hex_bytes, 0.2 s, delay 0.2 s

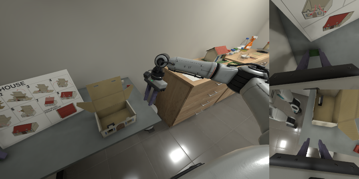R 85 420 390, -18 98 -10, -50 0 87, 40. L -655 519 117, 0 100 0, 93 0 36, 39. Base. Camera 540, 0 64 77, 100 0 0

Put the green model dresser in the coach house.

800800800800800800B0F837A3C70580080EB9ABD5800800800
